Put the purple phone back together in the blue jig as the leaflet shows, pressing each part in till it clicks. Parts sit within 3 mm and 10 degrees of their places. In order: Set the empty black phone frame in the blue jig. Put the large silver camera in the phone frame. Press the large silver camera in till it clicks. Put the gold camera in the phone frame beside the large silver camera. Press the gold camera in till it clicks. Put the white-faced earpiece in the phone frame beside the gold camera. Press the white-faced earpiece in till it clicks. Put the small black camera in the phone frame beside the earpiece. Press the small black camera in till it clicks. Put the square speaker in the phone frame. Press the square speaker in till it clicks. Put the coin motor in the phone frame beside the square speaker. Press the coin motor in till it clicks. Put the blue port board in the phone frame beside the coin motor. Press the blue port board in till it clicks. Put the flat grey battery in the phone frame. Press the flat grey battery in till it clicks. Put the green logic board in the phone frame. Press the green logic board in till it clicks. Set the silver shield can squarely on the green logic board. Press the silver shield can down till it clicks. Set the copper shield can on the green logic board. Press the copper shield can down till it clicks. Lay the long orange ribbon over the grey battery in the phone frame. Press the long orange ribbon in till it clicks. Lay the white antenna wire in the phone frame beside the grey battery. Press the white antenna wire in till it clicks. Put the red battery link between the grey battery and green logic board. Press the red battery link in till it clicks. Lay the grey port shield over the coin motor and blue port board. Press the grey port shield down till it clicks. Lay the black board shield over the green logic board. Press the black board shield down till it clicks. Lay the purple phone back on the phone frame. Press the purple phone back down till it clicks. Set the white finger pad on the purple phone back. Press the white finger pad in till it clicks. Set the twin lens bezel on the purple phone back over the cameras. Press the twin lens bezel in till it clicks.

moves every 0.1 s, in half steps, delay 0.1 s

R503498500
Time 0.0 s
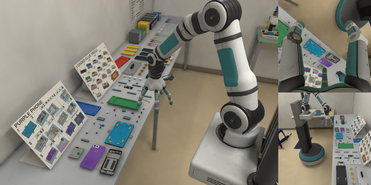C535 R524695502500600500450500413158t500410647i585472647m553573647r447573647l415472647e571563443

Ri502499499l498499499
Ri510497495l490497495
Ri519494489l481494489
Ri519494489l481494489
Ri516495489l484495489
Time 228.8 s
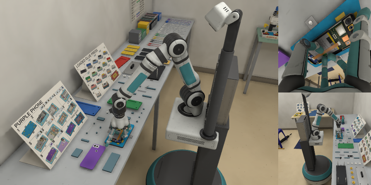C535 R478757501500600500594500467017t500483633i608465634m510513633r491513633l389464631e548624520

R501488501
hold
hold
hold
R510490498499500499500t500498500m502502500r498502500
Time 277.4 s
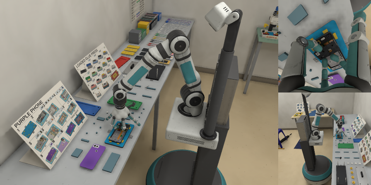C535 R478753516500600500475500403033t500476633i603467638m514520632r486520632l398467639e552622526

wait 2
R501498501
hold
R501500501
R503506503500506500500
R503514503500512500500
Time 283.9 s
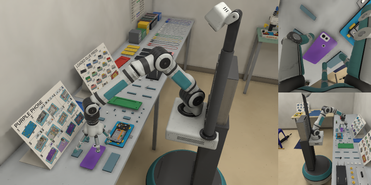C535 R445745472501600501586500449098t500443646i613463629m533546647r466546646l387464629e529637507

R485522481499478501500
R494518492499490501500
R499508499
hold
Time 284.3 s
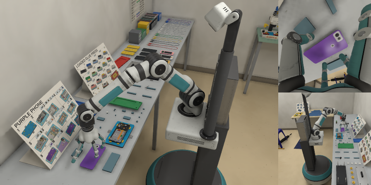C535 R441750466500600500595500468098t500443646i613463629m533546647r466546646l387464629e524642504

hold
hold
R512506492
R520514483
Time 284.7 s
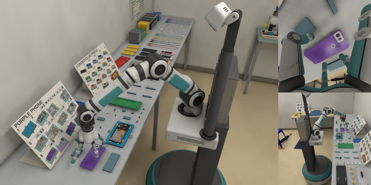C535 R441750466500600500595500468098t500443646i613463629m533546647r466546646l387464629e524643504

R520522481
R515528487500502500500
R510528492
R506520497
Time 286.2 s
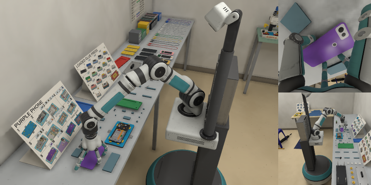C535 R444758462500600500594500467087t500449646i613463629m530542647r469542646l387464629e524644501

Rt500502500m499499500r501499500
Rt500505499i497501503m498496499r502497499l502500502
Rt500506499i494502505r503496499l505501505
Rt500507499m497495499r503495499l507502506
Ri494502505l507502506
Ri494502505l505502504
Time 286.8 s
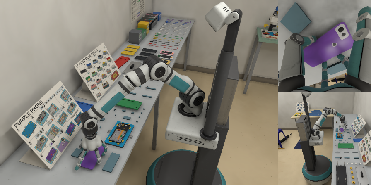C535 R444758462500600500594500467083t500450647i608465633m529540647r471541646l392465633e524644501

Ri494502505l503501502
Ri494502504
Ri495502503m498495499
R501490501
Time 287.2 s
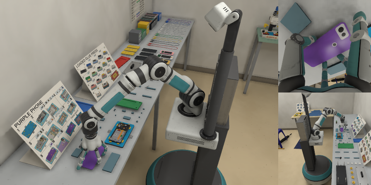C535 R444758462500600500594500467083t500451647i602467638m529540647r471541646l400468640e524644501

R504480504i495502503
R510464512
R522452526i495501503r502495500
R542454552
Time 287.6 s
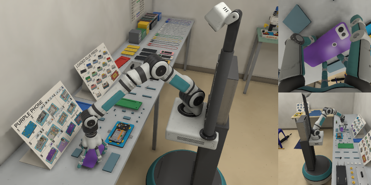C535 R445754463500600500594500467083t500451647i596469641m529540646r471540646l402468641e526642502

R559464578
R571478594
R577490600
R580498602
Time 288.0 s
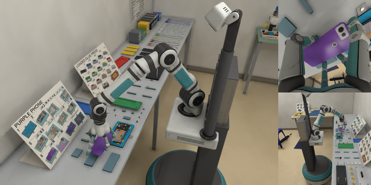C535 R456747478500600500594500467083t500451647i593469643m529540646r471540647l402468641e537631511

R578500598
R569504587
R556512572
R538522548
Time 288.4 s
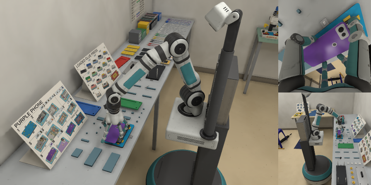C535 R472747499499600499594500467083t500451647i593469643m529540646r471540647l402468641e551622521

R520526526
R508516510
R503504503
hold
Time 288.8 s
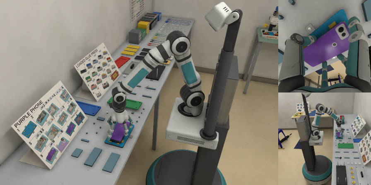C535 R477752506500600500594500467083t500451647i593469643m529540646r471540647l402468641e552622523

hold
R501510501m499495500r501495499
R501522501
R503516500
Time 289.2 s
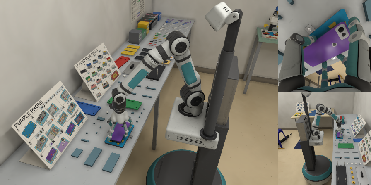C535 R477754506500600500594500467083t500451647i593469643m529540647r471540647l402468641e551622523

hold
R501498501
hold
Rt500505499m499496499r501496499l497499498
Rt500502500m500499500r500499500l499500499
Rt500499500m500501500r500501500l499500500
hold
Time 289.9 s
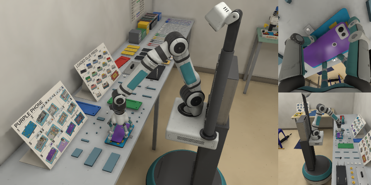C535 R477755506500600500594500467084t500450647i593469643m529540647r470540647l401468641e550623522

Rt500499500m501501500r499501500l499500499
Rt500499500
Rt500497500i501500499m503503500r498502500
Rm502502500l501500501
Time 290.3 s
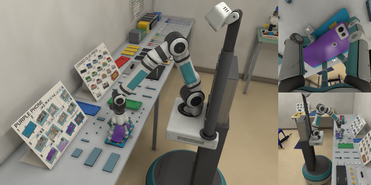C535 R477755506500600500594500467087t500449647i593469643m530541647r470542647l402468641e550623523

Ri504499498l500499500
Ri510497494l492497494
Ri512496492
Ri512496491l487496490
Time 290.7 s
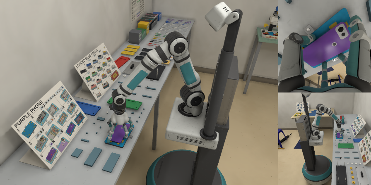C535 R477755506500600500594500467091t500446647i597468641m531543647r469543647l402468641e550623523

Ri510497492
Ri508498494
R504494501l494498494
R511482497i503499498l496499496
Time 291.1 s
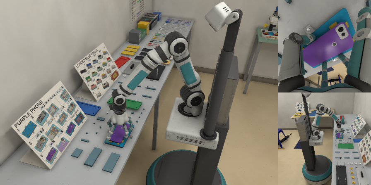C535 R477755506500600500594500467091t500446647i610464632m531543647r469543647l391465633e550623523

R522472493499500499500
R538474488497500494500l498499498
R550484483497500489500
R543498485497500489500i502499498
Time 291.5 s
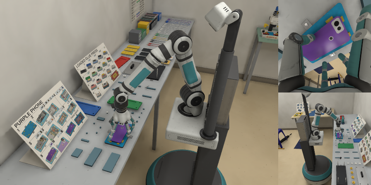C535 R482751504502600499594498467091t500446647i612464630m531543647r469543647l391464633e555621523

R529512492497500492500l496499496
R515522498
R504528501i501500499
R504534501l497499498
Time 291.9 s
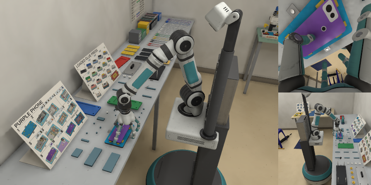C535 R488752502507600497594493467091t500447646i613463629m531543647r469543647l391464633e556620523

R506538500
R508536500l496499496
R508530500t500495503l498499498
R508502500
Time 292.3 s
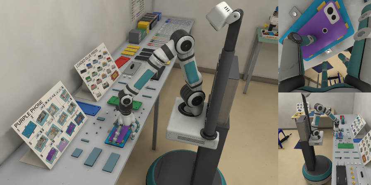C535 R488754502502600499594498466089t500450644i613463629m531543647r469543647l389464631e556620523

R508478500t500494504
R503476503
R500486503t500501500
R501496501498500496500t500502499
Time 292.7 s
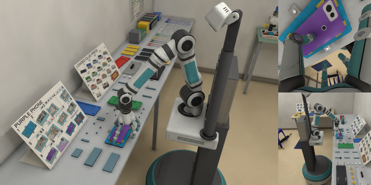C535 R489751502506600498594493467093t500444648i613463629m531543647r469543647l387463629e558620523

R501498501
R501496501t500502499m499498500r501499500
R499488504t500505500m497496500r503496500
R498480509500502503500t500508500m495493500r505493500
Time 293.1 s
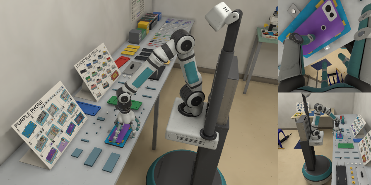C535 R489750502508600497594492467091t500446647i613463629m531543647r469543647l387463629e557620523

R492478517502506504500t500510498m493491496r507491497
R484480526502508507500t500511494m493490492r507490493
R473484538503510508500t500511490m493490489r507491490
R470490548505512507500t500511488m494492489r506491489
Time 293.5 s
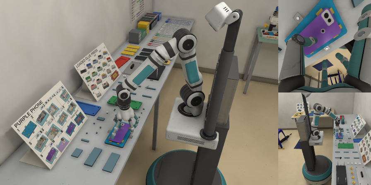C535 R486746505505600498593495463069t500457645i613463629m525534644r475534644l388463629e560619525

R463494556503516506500t500511491m494492493r506492492
R458496561502518504500t500509495m494492496r506492495
R456498566502518504500t500506498m494491498r506491498
R456498566501518501500m494492499r506492499
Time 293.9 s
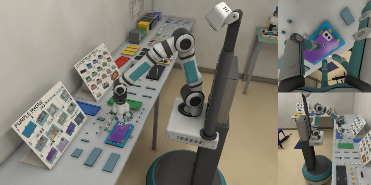C535 R478745517501600499588499453043t500471633i613463629m517524633r483524633l388463629e557620527

R456498566501518501500t500503500m497496500r503496500
R456498566501518501500t500505500m497496500r503496500
R456500566500518500500t500506500r502497500
R455502564500518500500t500505500
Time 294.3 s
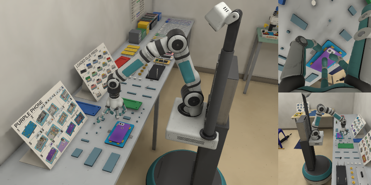C535 R467745531500600500581500441029t500475633i613463629m512517633r487517633l388463629e550622530

R456504563501518501500t500504500
R460508561501518501500t500502498i498500502m498497498r502497498l501501501
R464514557501516501500t500501500i499500500m500499500r501500500l499500500
R470520548500514500500t500501500
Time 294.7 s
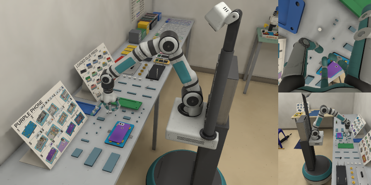C535 R457746545500600500572500430021t500481632i613463629m511515632r489514632l388463629e541626535

R478522534500510500500r499501501
R484524523501506501500m500501501
R492522515i502499498
R498518509i502499498m500501500
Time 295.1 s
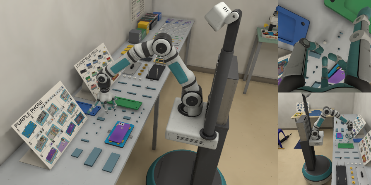C535 R452751553501600500566500425020t500482632i609465633m511514632r490514633l388463630e534631538

R500510503
R501504501500502500500
Ri504499496
hold
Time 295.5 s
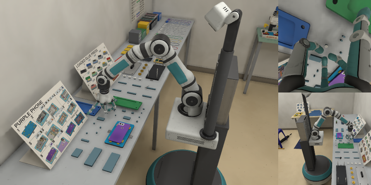C535 R451754554500600500566500425020t500482632i608464633m511515632r489514633l388463630e532632539

hold
R506510508
R508522515
R508526512
